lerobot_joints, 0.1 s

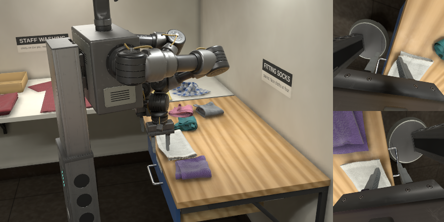R joints 86 -11 -127 138 -67 -29 153, 228 -89 853, 0 0 -100, -99 15 0, 48. L joints 85 2 -127 140 -68 -31 124, 257 133 853, 0 0 -100, 99 -16 0, 48. Torso joints 784. Base. Camera -303 -1470 1608, 35 86 -37, 92 -39 -3
{"right_j1.pos": 85.5, "right_j2.pos": -10.6, "right_j3.pos": -127.3, "right_j4.pos": 138.5, "right_j5.pos": -67.2, "right_j6.pos": -29.5, "right_j7.pos": 153.3, "right_grip.pos": 43, "left_j1.pos": 85.1, "left_j2.pos": 2.2, "left_j3.pos": -127.1, "left_j4.pos": 140.1, "left_j5.pos": -68.2, "left_j6.pos": -31.3, "left_j7.pos": 124.4, "left_grip.pos": 44, "t1.pos": 784.2, "forward.pos": 0.0, "left.pos": 0.0, "turn_left.pos": 0.0}

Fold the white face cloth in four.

{"right_j1.pos": 85.6, "right_j2.pos": -10.7, "right_j3.pos": -127.2, "right_j4.pos": 138.4, "right_j5.pos": -67.2, "right_j6.pos": -29.3, "right_j7.pos": 153.4, "right_grip.pos": 43, "left_j1.pos": 85.0, "left_j2.pos": 2.3, "left_j3.pos": -127.1, "left_j4.pos": 140.2, "left_j5.pos": -68.2, "left_j6.pos": -31.4, "left_j7.pos": 124.4, "left_grip.pos": 44, "t1.pos": 784.2, "forward.pos": 0.0, "left.pos": 0.0, "turn_left.pos": 4.8}
